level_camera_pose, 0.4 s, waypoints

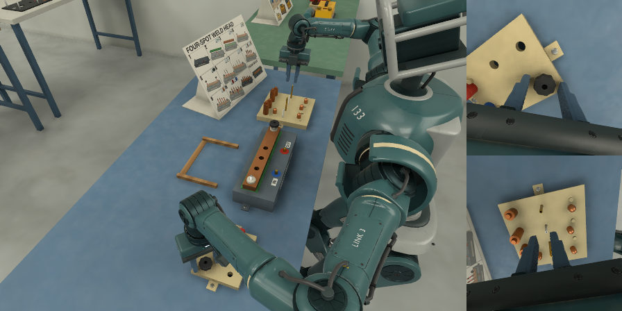R 230 606 1112, 1 100 1, 94 0 -33, 20. L -72 705 383, 1 100 0, -91 1 -42, 46. Base. Camera 736, 0 68 74, 100 1 0
R557652528501600501594500467020 L482676346501600500409501458046 B500500500

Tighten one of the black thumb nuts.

L482676346501600500410500457006
